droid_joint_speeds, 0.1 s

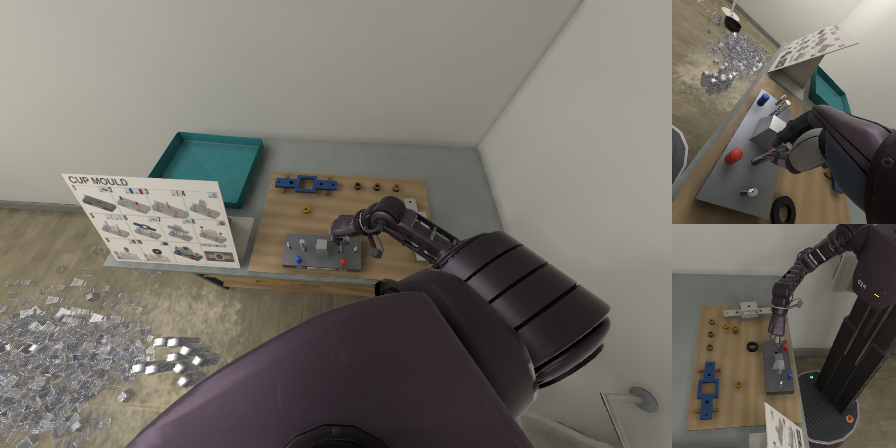R joints -15 39 -9 125 -132 63 157, 328 -168 125, 0 0 -100, 67 74 0, 4, tips 13 31 104, 21 47 106, 6 48 105, -9 35 47, -18 35 43. Torso joints 880. Base. Head -28 62. Camera 107 -33 722, 42 -22 -88, -47 -88 0

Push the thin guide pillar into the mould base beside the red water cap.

[-0.01, -0.01, 0.00, -0.01, 0.00, -0.01, -0.01, 1.00, 0.000, 0.000, 0.000, 0.000, 0.000, 0.000, 0.000, 0.000, 0.000, 0.000, 0.000, 0.000, 0.000, 0.000, 0.000, 0.000, 0.000, 0.000, 0.00, 0.00, 0.00]
